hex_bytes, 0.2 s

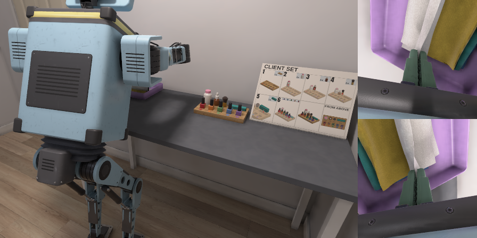R -218 444 1378, 21 88 43, 38 -48 79, 2. L -405 441 1479, 22 87 44, -39 49 -78, 2. Base. Camera 1314, 0 45 89, 100 -1 0

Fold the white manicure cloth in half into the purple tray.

7FC71D834800800800FFF7FA8E1833800800800FFF800800800
